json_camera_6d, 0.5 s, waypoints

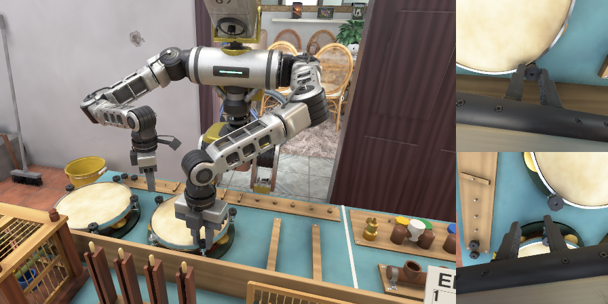R -231 95 853, -1 88 48, 26 46 -85, 36. L -60 215 683, 0 88 48, 93 18 -32, 22. Base. Camera 1398, 0 -88 -48
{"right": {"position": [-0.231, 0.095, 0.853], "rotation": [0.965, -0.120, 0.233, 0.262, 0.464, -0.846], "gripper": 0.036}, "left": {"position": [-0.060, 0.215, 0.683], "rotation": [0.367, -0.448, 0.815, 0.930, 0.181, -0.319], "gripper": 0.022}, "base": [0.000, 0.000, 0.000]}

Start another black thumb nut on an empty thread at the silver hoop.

{"right": {"position": [-0.288, 0.056, 0.924], "rotation": [0.242, -0.467, 0.850, 0.970, 0.119, -0.211], "gripper": 0.036}, "left": {"position": [-0.060, 0.216, 0.683], "rotation": [0.999, -0.016, 0.036, 0.039, 0.483, -0.874], "gripper": 0.000}, "base": [0.000, 0.000, 0.000]}
